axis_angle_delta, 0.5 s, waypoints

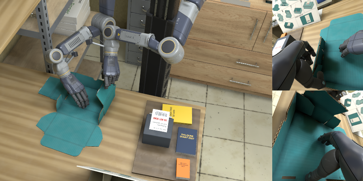R 496 -157 865, 2 2 -100, 19 98 3, 96, tips 15 -11 122, 21 105 124, 4 107 125, -12 107 121, -28 104 102. L 426 -54 955, 15 -12 -98, -79 -61 -5, 29, tips 16 -17 107, 16 -78 108, 6 -44 74, -10 -40 66, -22 -39 60. Base. Camera 1413 524 2174, -62 -26 -74, -45 89 6

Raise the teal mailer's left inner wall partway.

right position: -0.4 -0.1 -1.4; rotation: -0.64 0.76 0.08 1.6; gripper: 8.7; thumb: 0.0 0.5 0.1; index: 0.0 0.0 0.0; middle: 0.0 -0.5 0.2; ring: 0.0 0.0 0.0; little: 0.0 0.0 0.0
left position: -0.2 1.9 3.4; rotation: 0.12 0.96 -0.23 0.2; gripper: 2.9; thumb: 0.0 0.0 0.0; index: 0.0 0.0 -0.1; middle: 0.0 0.0 0.0; ring: 0.0 0.0 -0.1; little: 0.0 0.0 0.0
base: 0.0 0.0 0.0
